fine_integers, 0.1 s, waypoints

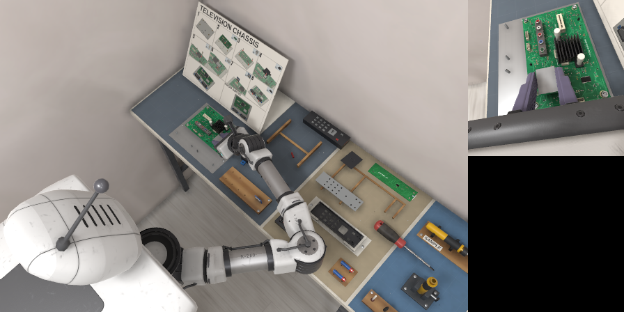R 662 268 40, 0 76 -65, 100 -1 0, 28. Base. Camera 245 -395 1282, 28 41 -87, 70 -71 -10
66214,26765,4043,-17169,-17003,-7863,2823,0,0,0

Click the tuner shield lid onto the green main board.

66227,26765,3700,-17174,-17019,-7862,46,-37,84,-8
